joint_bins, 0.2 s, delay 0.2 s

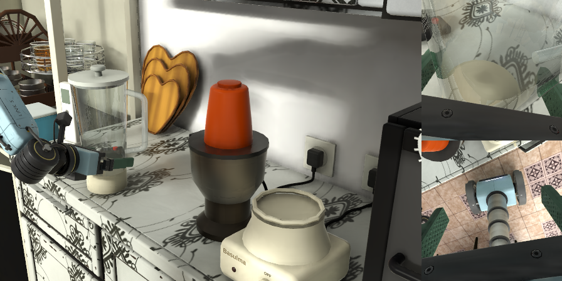R joints 115 15 -90 71 -69 104 -122, 482 -65 479, 0 0 -100, 0 -100 0, 110. L joints 58 54 -118 105 -24 -85 -48, 453 377 71, 86 42 -30, 44 -90 0, 110. Torso joints 409. Camera 98 -625 505, 50 79 -35, 85 -53 0

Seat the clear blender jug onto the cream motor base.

128 128 128 128 128 128 128 255 128 128 128 128 128 128 128 162 128
